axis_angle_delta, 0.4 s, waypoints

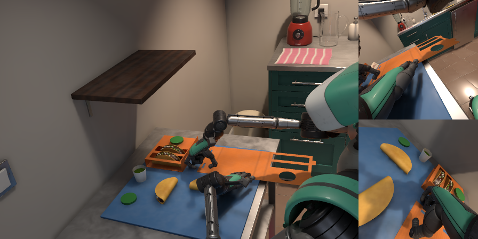R 645 -85 18, -12 -7 -99, 88 45 -14, 30, tips 16 16 107, 16 78 107, 6 44 75, -10 40 66, -22 39 60. L 449 -55 -16, -19 -24 -95, -33 93 -17, 30, tips 56 -104 74, 27 -143 97, 4 -155 101, -17 -147 94, -40 -124 85. Base. Camera -112 759 827, 63 -63 -46, -74 -66 -12

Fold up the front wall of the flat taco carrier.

right position: 0.3 -0.1 -1.4; rotation: 0.25 -0.42 -0.87 0.7; gripper: 3.0; thumb: 0.0 -0.1 0.1; index: 0.0 -0.1 0.0; middle: 0.0 0.0 0.1; ring: 0.0 0.0 -0.1; little: 0.1 -0.1 0.0
left position: 0.0 0.2 -0.7; rotation: 0.72 0.66 0.21 2.5; gripper: 2.9; thumb: 0.0 0.0 0.0; index: 0.0 0.0 0.0; middle: -0.1 0.3 0.3; ring: -0.5 1.0 1.0; little: 0.0 0.1 0.0
base: 0.0 0.0 0.0
